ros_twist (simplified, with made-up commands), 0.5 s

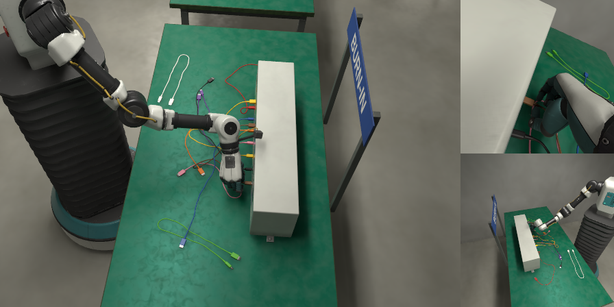R 412 -610 38, 24 -17 -96, -59 -81 0, 5, tips 17 33 107, 18 61 108, 6 44 74, -10 41 66, -21 39 60. Base. Camera -27 -1264 1344, 29 50 -82, 88 -47 3

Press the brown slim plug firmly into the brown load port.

twist: {linear: {x: 0.000, y: 0.000, z: 0.000}, angular: {x: 0.00, y: 0.00, z: 0.00}}
gripper: {position: 0.000}
thumb: {thumb_x: 0.000, thumb_y: 0.007, thumb_z: 0.000}
index: {index_x: 0.002, index_y: -0.018, index_z: 0.001}
middle: {middle_x: 0.000, middle_y: 0.000, middle_z: 0.000}
ring: {ring_x: 0.000, ring_y: 0.000, ring_z: 0.000}
little: {little_x: 0.000, little_y: 0.000, little_z: 0.000}
cmd_vel: {linear: {x: 0.000, y: 0.000}, angular: {z: 0.000}}
